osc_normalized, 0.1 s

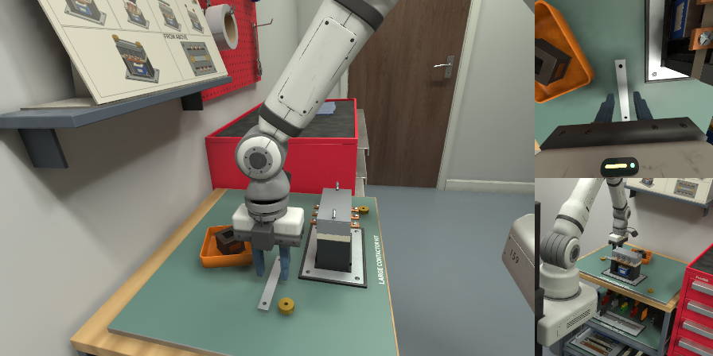R 570 82 842, 0 0 -100, -100 -5 0, 34. Base. Camera 429 458 1199, 31 -86 -40, -95 -31 -7

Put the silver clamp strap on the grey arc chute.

[0.002, 0.003, -0.014, 0.000, 0.000, 0.000, 0.38, 0.000, 0.000, 0.000]
